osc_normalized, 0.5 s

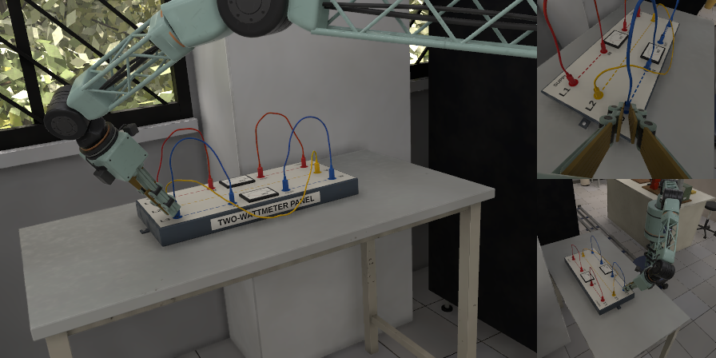R 605 -822 88, -56 -20 -81, -34 94 -1, 11. Camera 895 408 521, -40 -87 -30, -89 44 -9

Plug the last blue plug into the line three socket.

[-0.003, -0.002, -0.064, 0.006, -0.020, 0.000, 1.00]
